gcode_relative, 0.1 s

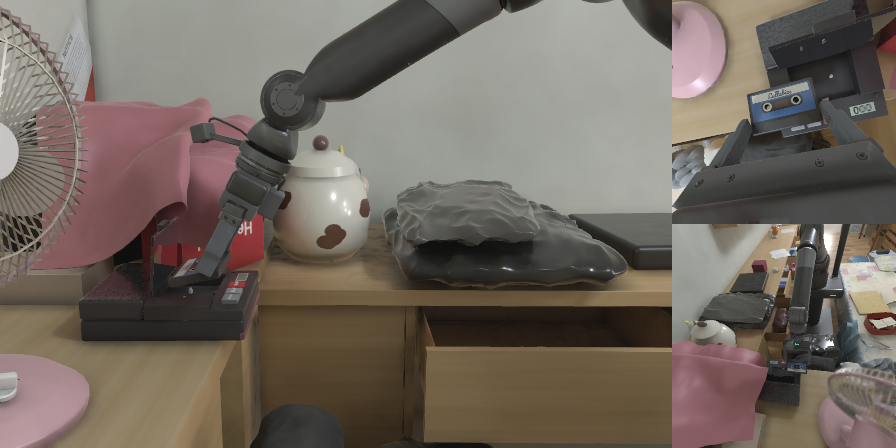R 838 -117 115, 47 1 -88, 2 -100 0, 99. Camera 665 712 329, 2 -98 -21, -100 -2 0

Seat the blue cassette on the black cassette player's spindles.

G91 G1 X-0.9 Y-17.6 Z0.3 A0.0 B0.8 C-0.1 S93.7
